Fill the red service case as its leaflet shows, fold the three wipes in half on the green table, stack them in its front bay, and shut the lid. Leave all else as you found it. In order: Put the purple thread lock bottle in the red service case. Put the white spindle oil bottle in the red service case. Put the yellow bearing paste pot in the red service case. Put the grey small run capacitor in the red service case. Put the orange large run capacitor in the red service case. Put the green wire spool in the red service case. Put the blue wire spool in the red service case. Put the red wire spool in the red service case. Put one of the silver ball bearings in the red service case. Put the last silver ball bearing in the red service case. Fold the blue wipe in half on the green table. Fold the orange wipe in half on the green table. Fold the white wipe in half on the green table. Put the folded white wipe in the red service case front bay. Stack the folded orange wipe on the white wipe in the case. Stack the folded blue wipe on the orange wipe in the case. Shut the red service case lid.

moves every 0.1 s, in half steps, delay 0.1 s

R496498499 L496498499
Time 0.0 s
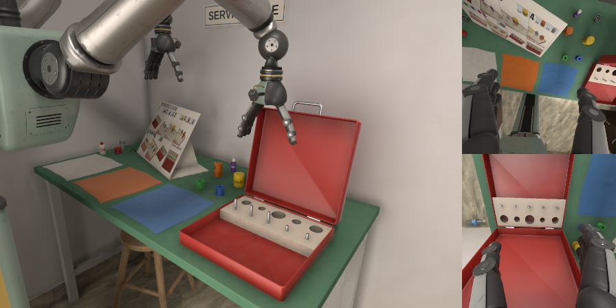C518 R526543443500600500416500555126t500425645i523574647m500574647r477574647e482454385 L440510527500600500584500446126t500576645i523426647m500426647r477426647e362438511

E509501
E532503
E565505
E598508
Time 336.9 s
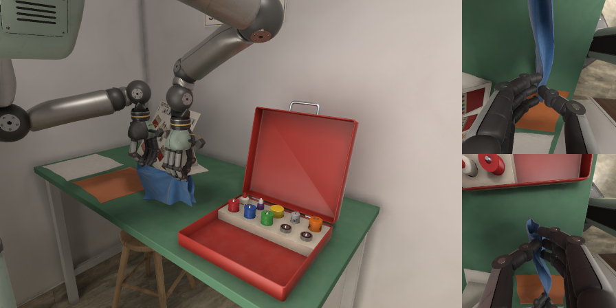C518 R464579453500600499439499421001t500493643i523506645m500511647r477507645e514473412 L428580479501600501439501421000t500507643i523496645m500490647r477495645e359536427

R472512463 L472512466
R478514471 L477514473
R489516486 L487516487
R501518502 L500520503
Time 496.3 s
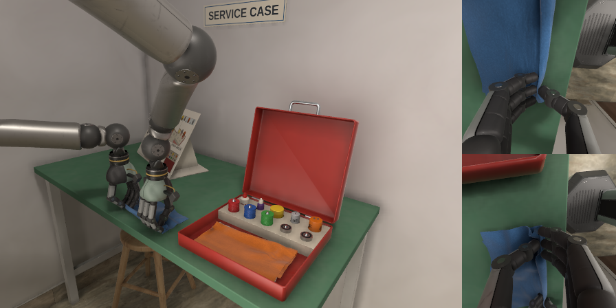C518 R449609433498600497435496424000t500493643i523508645m500510646r477509645e480493384 L416610462501600502435502424000t500507642i523489645m500489645r477490645e340537412

Rt500503499i500499500m500496499r500498500
Rt500504499 Lr500501500
Ri500499500
Rr500498500
Ri500499499m500495498 Li500501500
Rt500504498i500498499r500498499
R499496498r500498499 L500496500
R500494500i500499500 L500492500
R500490500 L500490500
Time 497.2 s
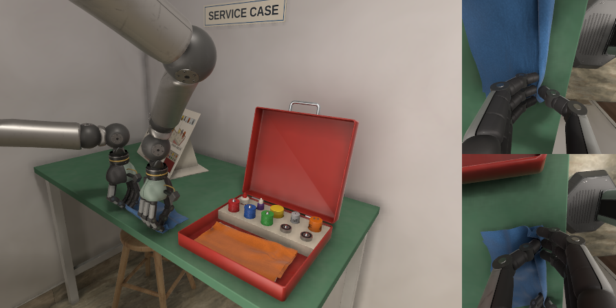C518 R449609433498600497435496424000t500493643i523505645m500511646r477507645e480492384 L416610462501600502435502424000t500507642i523491645m500489645r477491645e340537412

R500486500 L500486500
R503480500 L501480502m500503500
R504476502 L501476502t500497500
R504472502 L503472503502500499500r500501500
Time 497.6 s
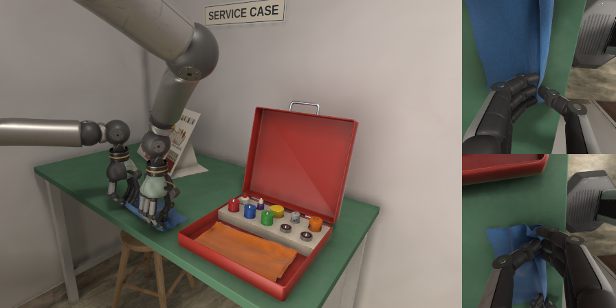C518 R450606434498600497435496424000t500494643i523505645m500511646r477506645e482490384 L416606463501600502435502424000t500507642i523491645m500489646r477491645e341537411

R503466503 L504466505t500497499
R504462505 L504462505502500499500t500496499i500501500m500504499r500502500
R504462505 L504462505503500497500
R505462506 L505462503
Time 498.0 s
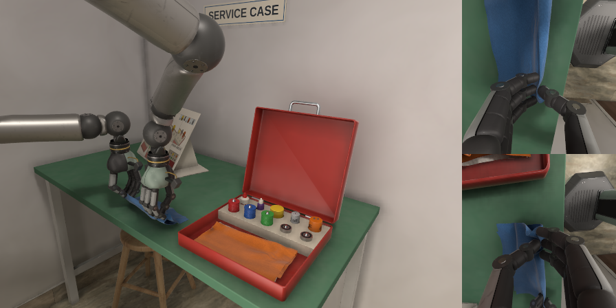C518 R451599435498600497435496424000t500494643i523505645m500511646r477506645e484487384 L417600464502600503435504424000t500507643i523491645m500489646r477491645e341537411

R504462505 L504460505502500499500i500502500
R504460505 L504462505502500499500t500496498m500505498
R504460505 L504462505503500497500r500501500
R504462505 L504460505m500506498
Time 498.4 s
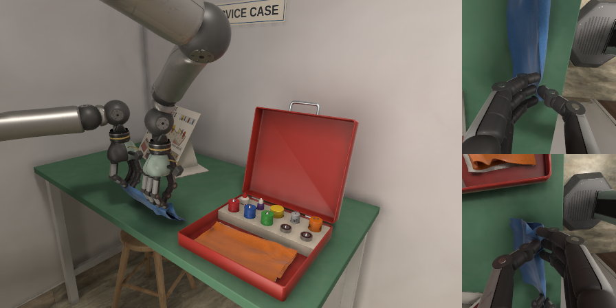C518 R452591436498600497435496424000t500494643i523505645m500511646r477506645e487483384 L418592465504600504435506424000t500506643i523493645m500489647r477493645e342537410

R505462506 L504462505502500499500r500501500
R505462506 L505462506502500499500
R505460503e510472502 L505462503503500497500
R504464499 L504464499t500495498
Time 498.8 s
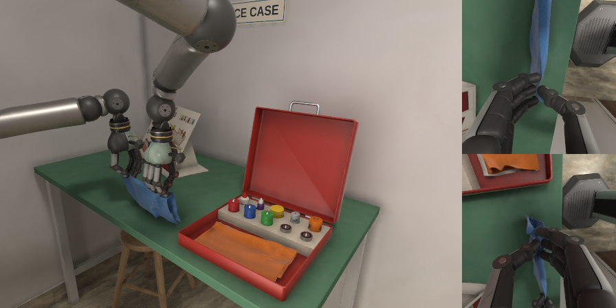C518 R453583438498600497435497424000t500494643i523505645m500511646r477506645e489478384 L419583467505600506436508424000t500506643i523493645m500489647r477494645e344537410

R505468493 L502468490502500499500
R505474481500498500500 L504474476502498499500
R507480471500496500500 L505480465502496499500
R509486461500494500500 L503486456r500501500
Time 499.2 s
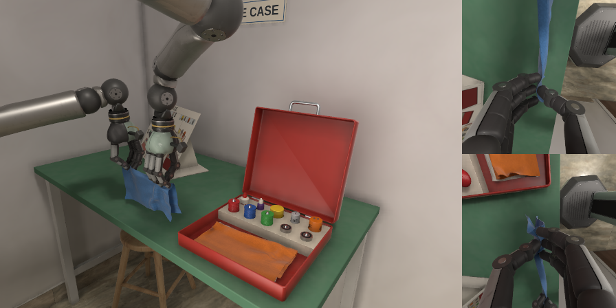C518 R455576436498600497436496424000t500494643i523505645m500511646r477506645e492474383 L421576465507599507436510424000t500506643i523493645m500489647r477494645e344537409

R510488455 L503488451502496499500
R508490454500496500500 L505490449502494499500
R508490454500494500500 L505490449i500501500
R508490454500494500500 L503490448500496500500
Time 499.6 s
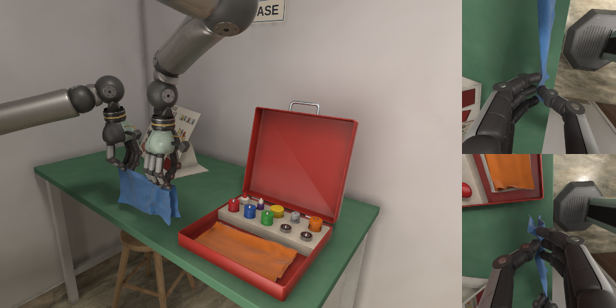C518 R457573427498600497438497421000t500494643i523505645m500511646r477506645e497472376 L422574455507599509439511422000t500506643i523493645m500489647r477494645e340537408

R508490454500496500500 L502490449500494500500
R508490454500496500500 L505490449502494499500
R510490455502496499500 L505490449502496499500
R508490460502496499500 L503492453500496500500
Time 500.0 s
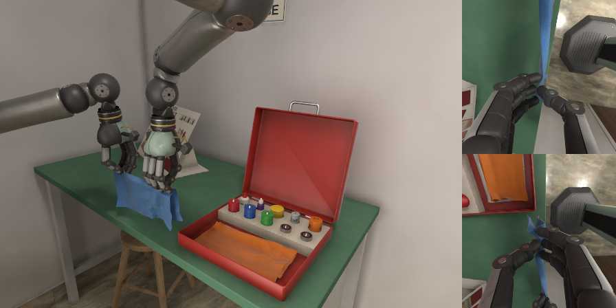C518 R459571417498600498441497419000t500494643i523505645m500511646r477506645e503471368 L423572444507599510442512420000t500506643i523494645m500489647r477495645e336537408

R505490462500496500500 L501492457500496500500
R503492472500496500500 L500492469
R502496483 L500496482499498498500
L501498492
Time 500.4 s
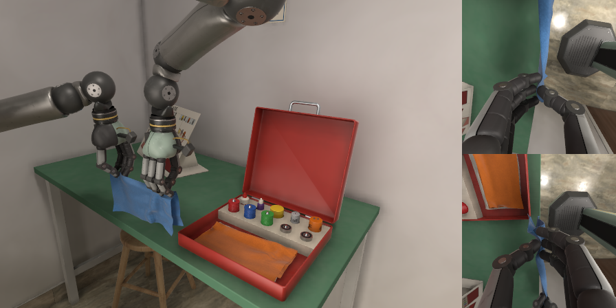C518 R461570410499600499444498417000t500494643i523505645m500511646r477506645e506469361 L424570435507599511444513418000t500506643i523494645m500489647r477495645e335537409

R499498498
L497498500
hold
hold
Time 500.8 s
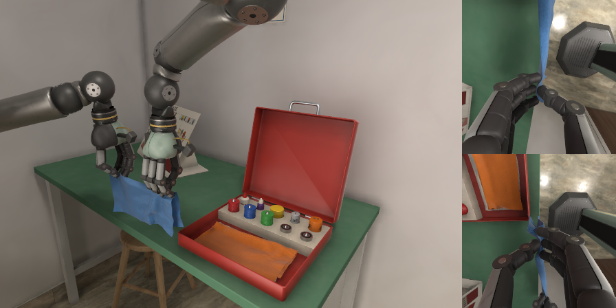C518 R461570409499600498444498417000t500494643i523505645m500511646r477506645e506469360 L424570434507599510445512418000t500506643i523494645m500489647r477495645e335537409

hold
L497500500
hold
hold
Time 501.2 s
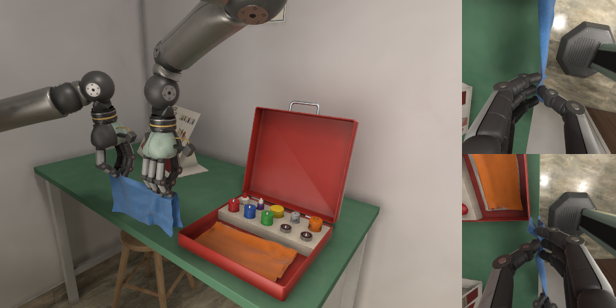C518 R461570409499600498444498417000t500494643i523505645m500511646r477506645e506469360 L424570434507599510445512418000t500506643i523494645m500489647r477495645e335537409

L497498500
hold
hold
hold
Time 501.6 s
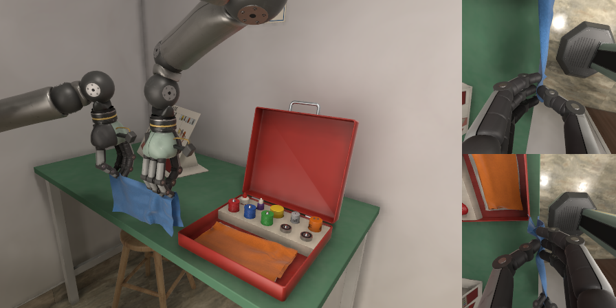C518 R461570409499600498444498417000t500494643i523505645m500511646r477506645e506469360 L424570434507599510445512418000t500506643i523494645m500489647r477495645e335537409

hold
hold
hold
hold
hold
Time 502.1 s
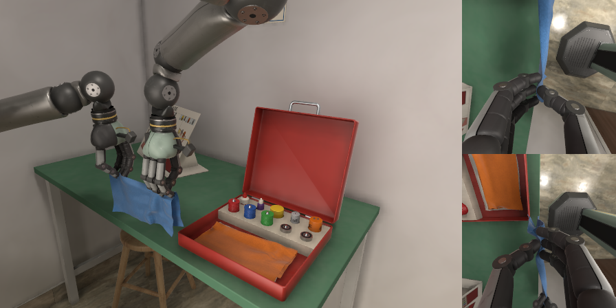C518 R461570409499600498444498417000t500494643i523505645m500511646r477506645e506469360 L424570434507599510445512418000t500506643i523494645m500489647r477495645e335537409

hold
hold
B500493499
B501482498
B501469496
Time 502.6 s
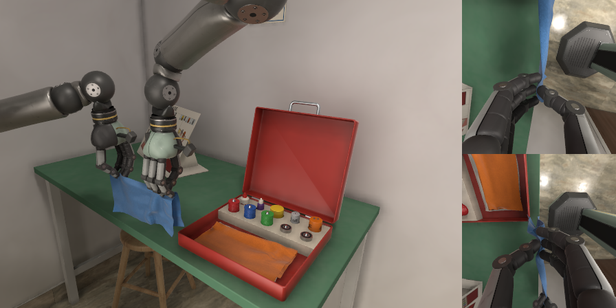C518 R462569408499600498444498417000t500494643i523505645m500511646r477506645e507469359 L425570433508599510444512418000t500506643i523494645m500489647r477495645e335537408

B501458495
B501449494
B502444493
B502442492
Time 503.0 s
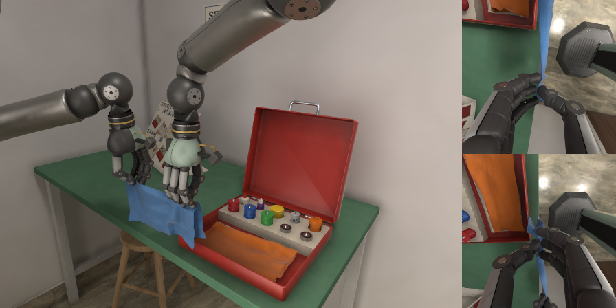C518 R479570394499600498443498418000t500494643i523505645m500511646r477506645e521469346 L442570419508599510443512419000t500506643i523494645m500489647r477495645e350537398

B501443493
B501447494
B501454494
B501462495
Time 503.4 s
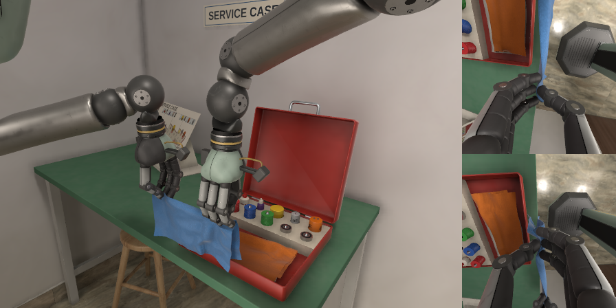C518 R499570376498600499441498419000t500494643i523505645m500511646r477506645e540469328 L463570402507599510441512420000t500506643i523494645m500489647r477495645e370537383

B501473496
B501485498
hold
hold
